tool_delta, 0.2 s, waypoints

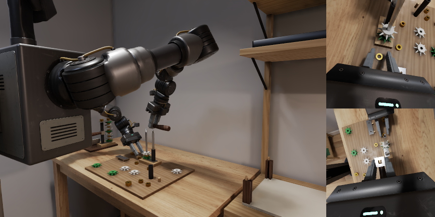R -53 188 1006, -30 91 29, 69 0 73, 23. L -139 369 1133, 52 71 -47, -67 0 -74, 32. Base. Camera 418, 0 11 99, 100 2 0

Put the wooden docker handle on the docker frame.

R521523507500500500491 L499500500 B500500500
